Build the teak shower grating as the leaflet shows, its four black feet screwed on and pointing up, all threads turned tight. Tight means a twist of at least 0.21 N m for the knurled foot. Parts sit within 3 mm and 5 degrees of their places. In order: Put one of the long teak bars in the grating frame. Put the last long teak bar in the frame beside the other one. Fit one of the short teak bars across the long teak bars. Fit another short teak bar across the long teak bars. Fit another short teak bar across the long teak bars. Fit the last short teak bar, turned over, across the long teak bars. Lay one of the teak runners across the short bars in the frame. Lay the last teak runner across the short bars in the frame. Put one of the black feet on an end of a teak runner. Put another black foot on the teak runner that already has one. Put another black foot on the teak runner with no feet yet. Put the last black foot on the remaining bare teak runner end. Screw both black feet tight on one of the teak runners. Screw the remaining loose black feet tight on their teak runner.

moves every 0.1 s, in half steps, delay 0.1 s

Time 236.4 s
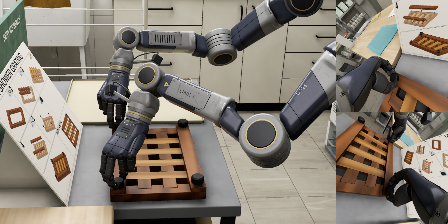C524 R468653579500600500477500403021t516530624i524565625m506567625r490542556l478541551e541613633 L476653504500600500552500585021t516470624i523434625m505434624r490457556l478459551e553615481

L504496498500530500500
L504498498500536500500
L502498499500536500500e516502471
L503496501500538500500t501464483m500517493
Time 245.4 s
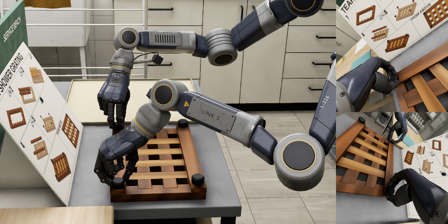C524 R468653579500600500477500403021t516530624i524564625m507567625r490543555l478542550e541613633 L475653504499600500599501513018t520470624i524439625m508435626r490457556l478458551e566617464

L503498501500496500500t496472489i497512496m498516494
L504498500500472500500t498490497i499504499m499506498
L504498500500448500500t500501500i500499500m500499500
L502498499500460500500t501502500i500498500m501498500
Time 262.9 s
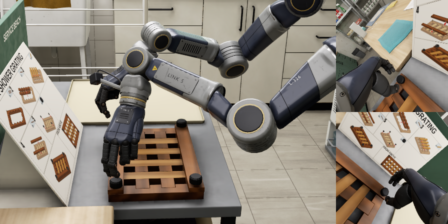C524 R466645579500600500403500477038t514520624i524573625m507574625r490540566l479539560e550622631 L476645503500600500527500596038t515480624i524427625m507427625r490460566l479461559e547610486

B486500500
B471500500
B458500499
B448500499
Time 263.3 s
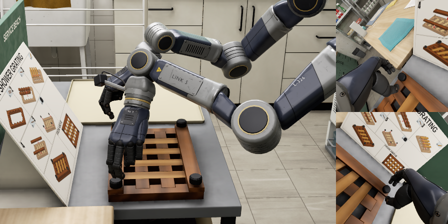C524 R473646580501600500403501477038t514520624i524573625m507574625r490540566l479539560e561622632 L483646504501600500527500596038t515480624i524427625m507427625r490460566l479461559e558610487

B442500499
B442499500
B446499500
B455500500
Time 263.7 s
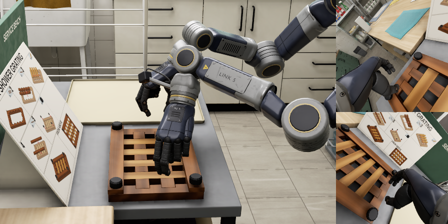C524 R500644584500600500403500477038t514520624i524573625m507574625r490540566l479539560e586622635 L510645507500600500527500596038t515480624i524427625m507427625r490460566l479461559e582610490

B466500499
B481500499
hold
hold
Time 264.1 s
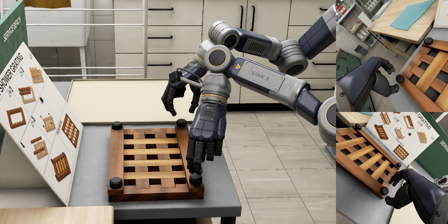C524 R513645585500600500403500477038t514520624i524573625m507574625r490540566l479539560e595622636 L522645509500600500528500596038t515480624i524427625m507427625r490460566l479461559e592609492

hold
hold
hold
hold
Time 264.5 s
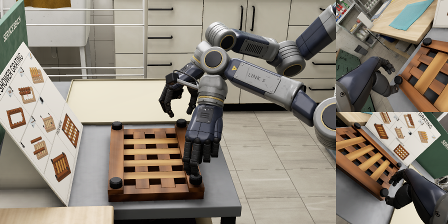C524 R511645585500600500403500477038t514520624i524573625m507574625r490540566l479539560e595622636 L520645509500600500528500596038t515480624i524427625m507427625r490460566l479461559e592610491

hold
hold
hold
hold
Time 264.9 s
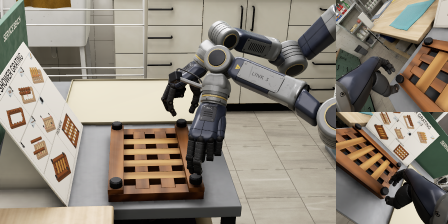C524 R512645585500600500403500477038t514520624i524573625m507574625r490540566l479539560e595622636 L521645509500600500528500596038t515480624i524427625m507427625r490460566l479461559e592610492

R504498500500492500500t501499500 L506500500500498500500i500499500
R506498500500480500500 L508502499500496500500
R504498500500464500500 L506504500
R504498498500452500500 L504504500500496500500
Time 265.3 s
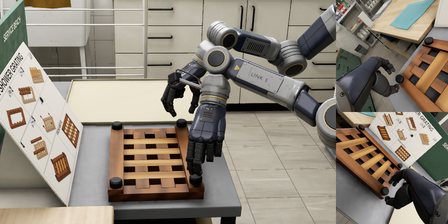C524 R512645585500600500406500467039t515520624i524573625m507574625r490540566l479539560e596621638 L521646509500600500526500597039t515480624i524426625m507427625r490460566l479461559e592610492

R504498498500444500500
R504500500500442500500
R504498500498442501500 L502500499
R506498500498442501500
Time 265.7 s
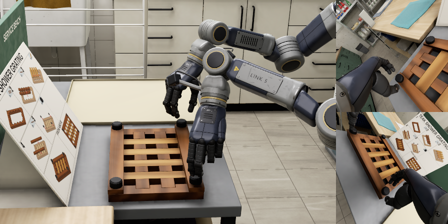C524 R512645585500600500427501431039t515520624i524573625m507574625r490540566l479539560e593618641 L521646509500600500525500597039t515480624i524426625m507427625r490460566l479461559e592610492

R506498498500442500500
R506498498500442500500
R506498498500440500500
R504498500500442500500
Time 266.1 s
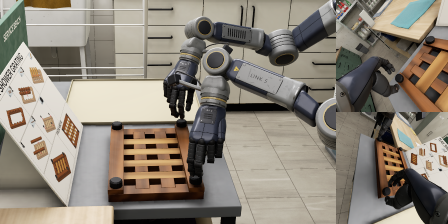C524 R513645585501600500464500407039t515520624i524573625m507574625r490540566l479539560e587612639 L521647509500600500525500597039t515480624i524426625m507427625r490460566l479461559e592610492

R506500498501446502500
R506502498501452502500e466462482
R504504500500468500500
R503506501500484500500
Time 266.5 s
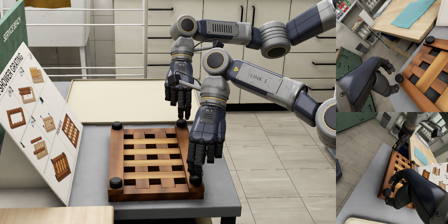C524 R513646584500600500501500400039t515520624i524573625m507574625r490540566l479539560e580605636 L521647509500600500525500597039t515480624i524426625m507427625r490460566l479461559e592610492

R504504498500492500500
hold
hold
R500502500 L500502500
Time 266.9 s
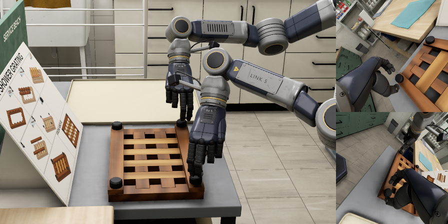C524 R514646584500600500507500400039t515520624i524573625m507574625r490540566l479539560e580604635 L521647509500600500525500597039t515480624i524426625m507427625r490460566l479461559e592610492

R498508501t500503500i500498500m500497500 L497506499t500497500i500503500m500503500
R496514500i499499500m500499500 L495512498501500502500t500496500m500502500
R495518498i500498500m500498500 L495518498t500498500m500502500
R497520497t500502500i500499500 L497522499t500497500i500502500m500502500
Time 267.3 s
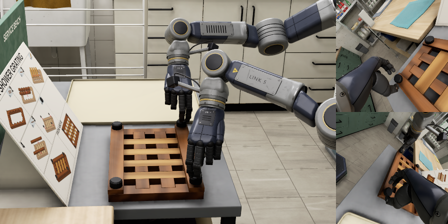C524 R512649584500600500506500400035t515522624i524572625m507572625r490540566l479539560e579604634 L520649509500600500525500597034t515477624i524428625m507429625r490460566l479461559e592611493

R499518498t500506499i500497499m500497499r500500498l500501498 L500518500t500501500i500501500m499500500
R502512499t500501500i499500500m500499500r499500500l500501500 L502512499t500500501m500499500
R503506501t500504500i500498500m500498500r500500499l500500499 L502508499t500501500m500499500
R504502498t500499501i500501501m500501501r500500501l500500501
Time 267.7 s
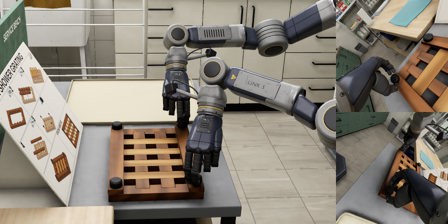C524 R512652584500600500506500400030t515525624i523570625m507570625r490540565l479539559e579605633 L520652509500600500525500597033t515477625i524430625m506429625r490460566l479461559e593611493

R504500498t500498501
Rt500497500
Rt500498500
Rt500505500i500495500m500496500 Lt500496500i500504500m500504500
R503498501500502500500t500505500i500494500m500495500 L504498500500502500500i500505500m500505500
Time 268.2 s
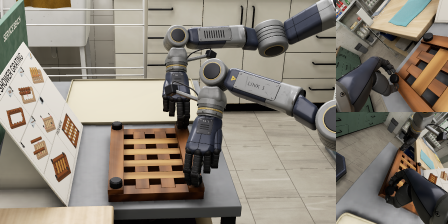C524 R512653584500600500507500400032t515523624i524571626m507571625r490540566l479539559e579605633 L520653509500600500525500597033t515477624i524430625m506429625r490460566l479461559e593612493

Rt500505500m500495500 Lt500496500i500505500m500505500
R504498498500502500500t500502499i500499499m500499499 L502500499500502500500t500496500m500504500
R504500498500506500500t500506499i500498499m500498499r500500498l500500499 L502500499500506500500t500498500m500501500
R502500499500526500500t501511497i499496498m500497498r500500497l501500497 L502498499500526500500t500494499i500503499m500502499r500500498l500499499
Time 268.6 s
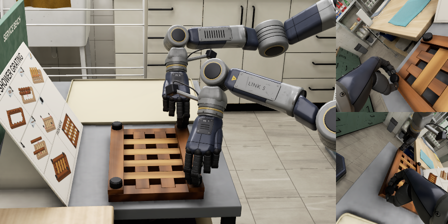C524 R512653584500600500505500400025t515526624i524566625m507567625r490540566l479539559e580605633 L520653509500600500526500596025t515474624i524434626m506433626r490460566l479461559e593612493

R502498499501548502500i499496499r500500497 L502500499500548500500t501490497i499505498m500504498r500500497l501500497
R504498498501572502500t502511497i499495499m499495499r500500497l501501497 L504500498500574500500t500490497l501499497e540520442
R504498498500592500500r500500497 L504498498500592500500t500491498i499506499m500505499r500500497
R503498497500600500500i499494499r500500497l500500498 L504498498500600500500t499492498i500505499m500504499r500500497l501500498
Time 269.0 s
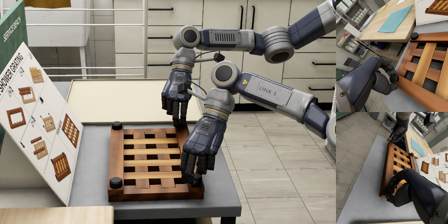C524 R512653584500600501463501407023t515528624i524566625m506566625r490540562l479540556e590616639 L520653509500600500565500576023t516473624i523435625m506434625r490460563l479460557e602616481

R503498497500602500500r500500497l500500498 L503500497500604500500t499491498i500506499m500505499r500500497l500500498e555510431
R501498497498602501500 L503500497502604499500t499490497m500505498r500500497l500500498
R502498499501600502500t502510498r500501497l500501498 L501498497503602501500t499489497r500500497l500500498
R502498499500596500500e498514464 L501498497503598501500l500499498e520478455
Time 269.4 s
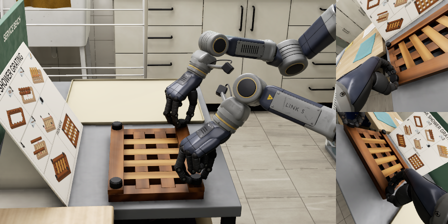C524 R512653584500600500409500459023t515528624i523565625m506566625r490540559l479540553e598624636 L520653509501600500600499509023t516472624i524435625m506434625r491460559l479460554e612617468

R502498499500592500500 L501498497501592502500r499499498l500499498
R502498499502590499500r500501499l500501499 L501500497500590500500
R502498499502590499500 L501498497502590499500
R500498500502590499500e455474441 L499498498502592499500r500499499l500499499
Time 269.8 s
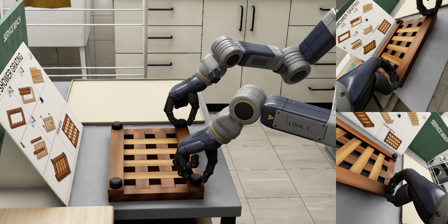C524 R512653584500600499403500526023t514528624i523565625m506566625r490541557l478541552e594624626 L520653509501600499582499443022t516472624i524436625m506434625r490459557l479459552e610611463

R501498502502594499500r499501499l500500499 L499498498500594500500
R503496501502590499500t501506499i500497499m500498499 L500498500500590500500t499494499i499503499m500503499
R503496501502576499500t500501500i500499500m500500499r500500501l500500501 L500498500502576499500t500499500i500501500m500501500r500500501l500501501
R503498501502554499500t500499500i500501500m500501500r501499501l500500501 L501498502502552499500t500501500i500499500m500499500r500501501
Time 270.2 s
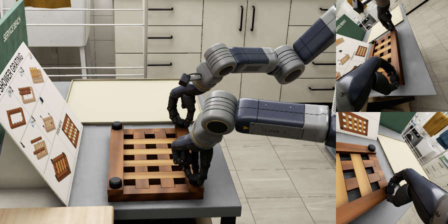C524 R512653584499600500440500580023t514527624i524566625m506566625r490542556l478542551e586618612 L520653508500600499529499404023t516473624i524435625m506434625r490458556l478458551e598602469

Rt500498500i500503500m500503500 L503496503500524500500t499502500i500498500m500497500
R503498501499496498500t501497500i500504500m500504501 L503496503500498500500t499503500i500497500m500496500
R503498503499470498500t501496500i500505500m500505500r500500501l501499501 L503498501500470500500t499504500i500496500m500496500
R505498502500446500500r500499504l500500501e520522548 L504500500499444498500t500503500i500496500m500497500e541526468
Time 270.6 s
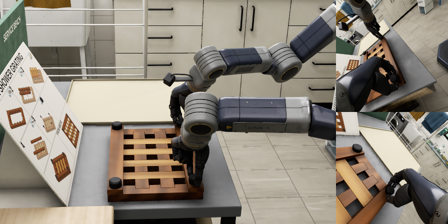C524 R511653584500600500450500587030t514524624i524569625m506569625r491541557l478542552e585617611 L519653508500600500518500402030t516476624i525432626m506430625r490459557l478459552e598602470

R504498500500422500500l501498503 L504498500499422498500t499501500i499496500r500500503l500500502
R503500501500408500500i500501500r499499506l501498504 L504498505500410500500t499501500m500499500r500501504l501501503e561552481
R503500501498406501500m501500500l500499503 L502498506501406502500e555570512
R503500501498408501500r499501503l500500502 L501496502501404502500r500500505
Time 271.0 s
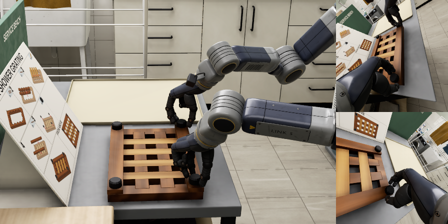C524 R512653584500600501410500543035t515522624i524572625m506572625r490540563l479539556e594624626 L520653508501600500570499428035t515478624i524428626m506428625r490460561l478460555e610613466

R501498502500408500500r500500502l500500502 L500498500500404500500l500500502
R501498502500408500500r500500502e515494550 L501500502500406500500r500499503
R501500502500404500500l500500502 L501500502500404500500r500500502l500500502
R501500502499402498500 L503500501499398498500l500500502
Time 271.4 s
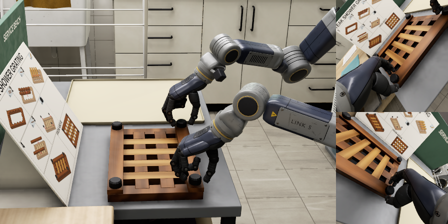C524 R512653584500600501403500475035t515522624i524572625m507572625r490540566l478539558e598624636 L520653509500600501600500492036t515479624i524427626m506428625r490460565l478460557e613621471

R501500502497400499500 L503500501499396498500
R501498502498398501500 L502500499497396499500l500500502
R501498502500398500500 L502500499497396499500
R500498500499400498500t500502500i500498500m500498500 L503498501497396499500t500498500i500503500m500502500e432466570
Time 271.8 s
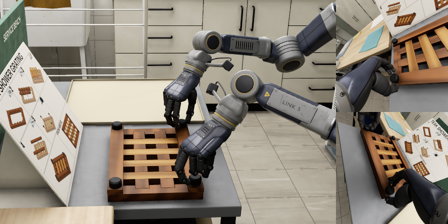C524 R512653584500600501447501415035t515522624i524572625m507572625r490540566l478540559e590615640 L520653509500600501577500564036t515479624i524427626m506428625r490460566l478461559e603620485

R502496499497412499500t500504500r500500499 L503498501499412498500t500497500m500501500l501500500
R504496498498432501500t500502500i500498500r500501500 L503498501499432498500t500499500m500501500
R504496498498460501500r500501500 L504500500499458498500t500497500i500502500m500501500
R504496498500484500500r500500501 L506498500t499500500i500500499
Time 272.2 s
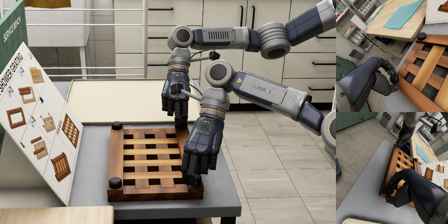C524 R511653584500600500503500400031t515524624i524570625m507570625r490540566l478540559e580605633 L519653509500600500528500596032t515477624i524430626m506429625r490460566l479460559e594614496

hold
Lt500501500i500499500
Rt500503500i500497500m500498500 Lt500498500i500501500m500502500
R502500499500502500500t500505500i500495500m500495500r500500499 Lt500496500i500504500m500505500
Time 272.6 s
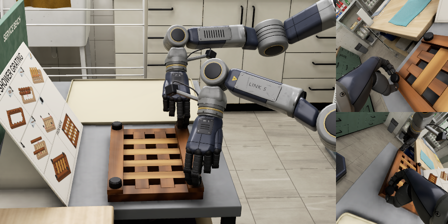C524 R512653584500600500507500400031t515524624i524570625m507570625r490540567l478540559e579604633 L520653509500600500525500597031t515476624i524430625m506430625r490460566l479460559e594614496

Ri500495500 L500500500500502500500t500496500i500504500
R504498500501502502500t500502500i500499500m499500500 Lt500496500i500504500
R504500500501504502500t500506498i499498499m500499499r500500499l501500499 L503498501501504502500i499500500m500501500
R503500501500522500500t501511497i499496498m500497498r500500497l501500497 L503498501501522502500t501493498i499502499m500503499r500499498l500500498
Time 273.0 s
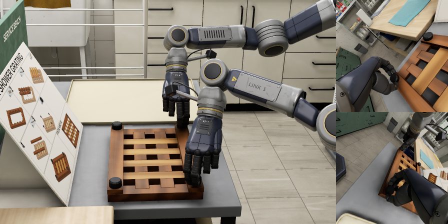C524 R512653584500600500505500400025t515527625i524566626m506567625r490540566l478540559e580605633 L520653508500600500526500597025t515473625i524433625m506433625r490460566l479460559e594614495

R502498499500542500500m500496498 L503500501500544500500t501490497i499504499m500505498r500500497
R502498499500568500500t502511498i499494499m500495499r500500497l501500498e544540533 L502498499500568500500r500500497l500500497e536520448
R502498499500590500500r500500497l501500498 L502498499500590500500t500490498i500506499m500506498r500500497
R504498498500598500500l500500498 L504500498500600500500r500500497l501499498
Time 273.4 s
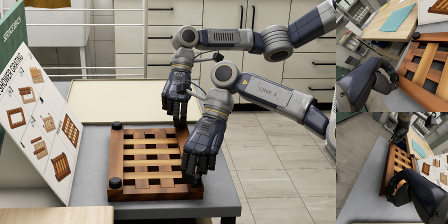C524 R512653584500600500466501406023t515529624i524566625m506567625r490540562l479540556e589614640 L520653509500600500562500579023t515472624i523432625m506434625r490460563l479460557e603619485

R504498498500598500500r500500497l500500498 L502500499500600500500r500500497l501499498e555516440
R503498497500596500500 L503500501500598500500r500500497l500499498
R501498497500596500500t502510497r500501497l500501498 L503498501500598500500
R502498499501596502500 L503498501500598500500r500499497l500500498
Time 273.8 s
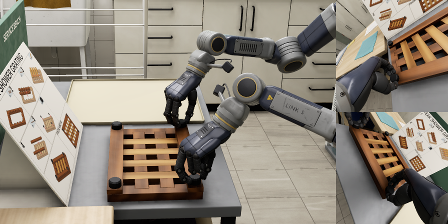C524 R512653584501600500412501453023t514528624i524566625m507567625r490540559l479540554e597622638 L520653508501600500599499516023t515471624i524433625m506434625r490460559l479459554e613621473

R502498499501594502500 L503500501502596499500e502472458
R502498499500594500500r500501498l500501499 L503500501502596499500l500499498
R502498499500594500500 L503498501501596502500
R503498501502594499500e455476439 L503498501501596502500r499499499l500499499
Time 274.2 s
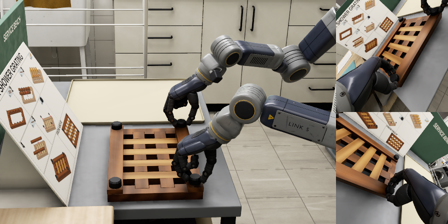C524 R512653584500600499402500522023t514528624i524566625m507567625r490541557l478541552e594624627 L520653508501600500584499446023t515472624i524433625m506434625r491459557l478459552e611614466

R503498501502598499500t503510497r499502499l500501499 L503500503500600500500
R503498501502596499500t502507499i500496499m500497499r500501500 L503498503502598499500t500494498i499503499m500504499r500499500
R503496501502578499500t500502500i500499500m500499500r500499500l500499500 L503498503502580499500t500499500i500501500m500501500r501500500
R503496501500556500500t499499500i500501500m500501500l500499501 L503498503501556502500t500501500i500499500m500499500r501501501
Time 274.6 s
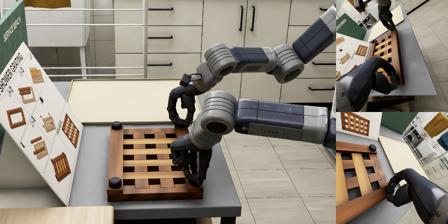C524 R511653584500600500439500580023t515528624i524566626m507567625r490542556l478542551e585617613 L519653508501600500528500404023t515472624i524433625m506434625r490458556l478458551e597604471

R505498502500528500500t500498500i499503500m500503500 L505496502501528502500t500502500i500497500m500497500
R505498502499500498500t500497500i500504500m500504500 L505498502500500500500t500503500i500496500m500496500
R503498501499472498500t500495500i500505500m500505500r500500501l501500501 L503500503498472501500t500505500i500495500m500495500l500501501
R503500501500446500500t501496500m500503500r500498503l500500503e518520547 L503500501498446501500i500497500r500502503l500500503
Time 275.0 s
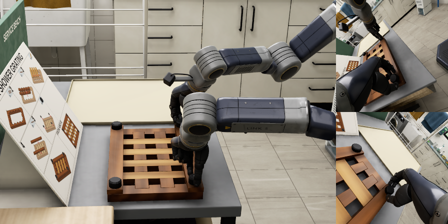C524 R512653584500600500451500587030t514525624i524570626m507570625r490541556l478541552e585617612 L520653509500600500515500401030t516475624i524430625m506431625r491459557l478458551e597604472

R503500501500422500500r500499505l501498505 L504498498500420500500i500499500r499501506l500501504e559542464
R503500501500406500500l500499503 L504498500500404500500r499500504
R503498501500404500500r500500503 L503498503500402500500r499500503l501503504
R503498503498406501500r500501504l500500502 L502498504501404502500r500500502l501502503
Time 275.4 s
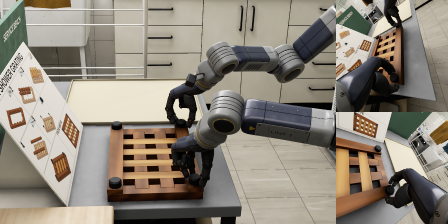C524 R512653584500600501410500543036t515522624i524572626m507572625r490540561l478540556e593623626 L520653508501600499570499428036t515479624i524428625m506428625r490460562l478459555e610613466

R501500502498408501500e527508558 L502498504501406502500r500500502l501501503
R501500502500408500500r500500502 L501498502500406500500r500500502l500500502
R501498502500404500500r500500502l501500501 L500500500500402500500
R501498502499402498500l501500501 L500500500500398500500r500499501e472510547
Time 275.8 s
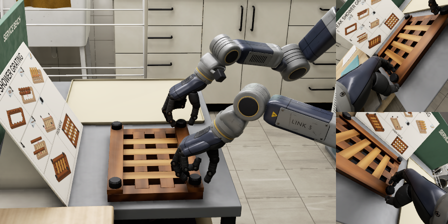C524 R512653584500600501403500475036t515522624i524573626m507572625r490540565l478540558e597623637 L520653509500600500600500491036t515479624i524428625m506428625r490461565l479461559e613620471

R501500502497400499500 L500498500500396500500r500499501
R501500502498398501500l500499501 L502498499499394498500
R501498502498398501500 L502500499499394498500e436478568
R502496499499400498500t500502500i500497500m500497500 L502500499499396498500t500497500i500502500m500503500
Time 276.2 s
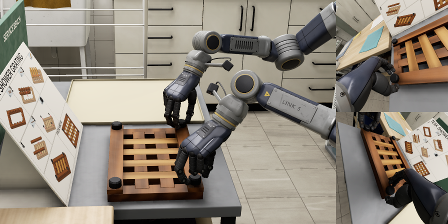C524 R512653584500600501447500415036t515522624i524573626m507572625r490540566l479539559e590614641 L520653509500600501577500564036t515479624i524428625m506428625r490460566l479461559e603619483

R502496499500414500500t501504499i500497499m500498499r500500499 L502498499497410499500t500496500m500502500
R503496497498432501500t500502500i500498500m500498500r499500500 L504498500497432499500t499498500
R504496498498458501500 L506498500499460498500i500501500
L504498500500484500500
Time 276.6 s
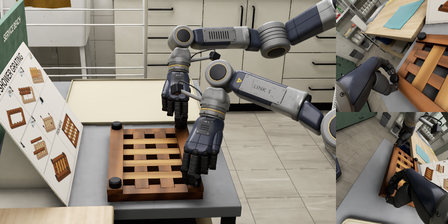C524 R511653584500600500503500400031t515524624i524570625m507570625r490540566l478539559e579604634 L519653509500600500528500596031t515476624i524430625m506430625r490460566l479461559e594614495

hold
Rr501500500
hold
hold
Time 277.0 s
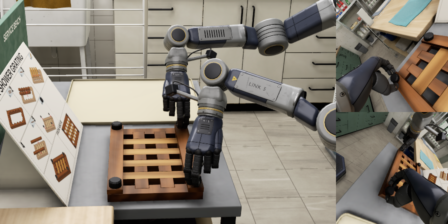C524 R512653584500600499506499400031t515524624i524570626m507570625r490540566l478539559e579604634 L520653509500600500525500597031t515476624i524430625m506430625r490460566l479461559e594613495

hold
R503500501
hold
R504500500
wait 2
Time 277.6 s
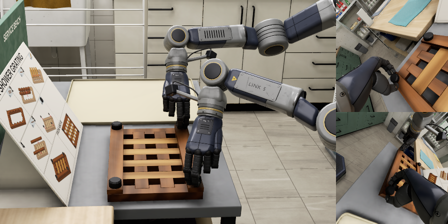C524 R512653584500600499506499400031t515524624i524570626m507570625r490540566l478539559e579604634 L520653509500600500525500597031t515476624i524430625m506430625r490460566l479461559e594613495

Rt500505500i500494500m500495500 L502498499500502500500t500495500i500505500m500505500
hold
R502498499500502500500t500503499i500498499m500499499 L504500498500502500500m500505500
R502498499500506500500t501506499i499498499m500497499r500500499l500500499 L504500498500506500500t501497499i500501499m500500499
R503498501500526500500t501511497i499496498m499495498r500500497l501500497 L503500501500524500500t501492498i499503499m500502499r500500497l500499498
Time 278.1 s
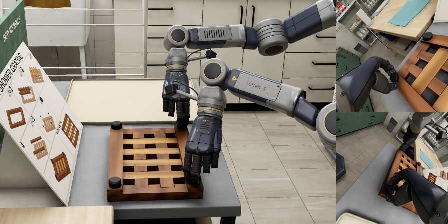C524 R512653584500600500505500400025t515526624i524566625m507567625r490540566l478539559e580605634 L520653509500600500527500596025t515473625i524433626m506434626r490460566l479461559e594614495

R503498501502548499500t501508498i499497499m499497499 L502500499500548500500t501489497i499505499m500503498l501500497e524514459
R504498498501572502500i500496499m500496499r500500497l501501497 L504498498500574500500i499505499r500500497l501500497
R504498498501592502500r500500497e556550535 L504498498502594499500t500490497i499507498m500505498r500500497l501499498
R504498498500598500500l500500498 L502498499502600499500m500505499r500500497l500500498
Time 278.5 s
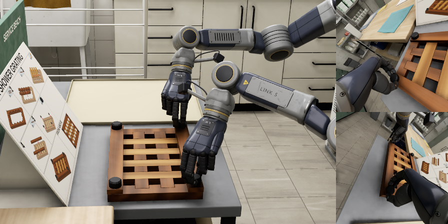C524 R512653584500600500463500407023t515528624i524566625m506567625r491540562l479539556e590614641 L520653509500600500565500576023t516471624i524433625m506434625r490460563l479461556e603619483

R502498499500596500500t501508498i499495499m500495498r500500497l500500498 L502498499500600500500r500500497l500500498e552512439
R502498499500596500500t501510498i499494499m499494498l500500498 L502498499501600502500r500500497l500500498
R502498499500596500500r499500497l500501498 L503498501501600502500
R502496499500596500500r499501498l500501498 L503498501500598500500t499490498i499506499r500499498l500499498e517480454
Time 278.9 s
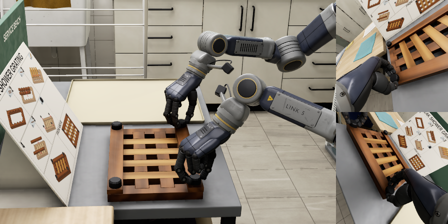C524 R512653584500600500411501455023t514528624i524565625m506567625r491540559l479540553e597622639 L520653509500600500599500511022t516472624i524434625m506434625r490460559l479460554e613620471

R502498499500594500500r500501498 L502498499500596500500
R503498501501592502500 L502498499502594499500
R503498501503592501500r500501499l500501499 L502498499502594499500r499499499l500499499
R501498502502594499500e455476434 L503498501500598500500
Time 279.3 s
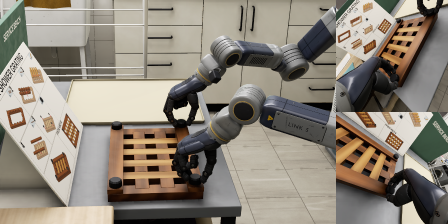C524 R512653584500600500403500523022t514528624i524565625m506566625r490541557l479541552e593623628 L520653508501600500582499443023t515472624i523434625m506434625r490459558l479459552e610613465

R501498502500598500500t502507499i499496499m500496499r499501499 L503500501500602500500
R503496501500592500500t501504499i499498499m500498499 L503498501502594499500t499494498i500503499m500502499
R503496501500576500500t500501500i500501500m500501500r500499500 L503498501502576499500t500499500i500501500m500501500
R503498501500550500500t500499500i500501500m500502500 L503498503500552500500t500502500i500499500m500499500
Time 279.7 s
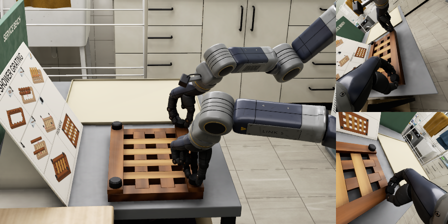C524 R512653584500600500440500580024t515527624i524566625m506567625r490542556l478542551e585617613 L519653508500600500526500403023t515472624i524433625m506434625r490458557l478458551e597603471

R503498503500522500500t500498500i500503500m500503500 L506498504500524500500t500503500i500498500m500497500
R503498503500494500500t500497500i500504500m500504500 L506498504500496500500t499504500i500496500m500496500
R503498501500466500500t501495500i500505500m500504500r500500502l500499501e508510529 L505498502499468498500t499505500i500496500m500495500r500500502l500501501
R503500501500442500500r500501504l500500503 L504500500499442498500e544532466
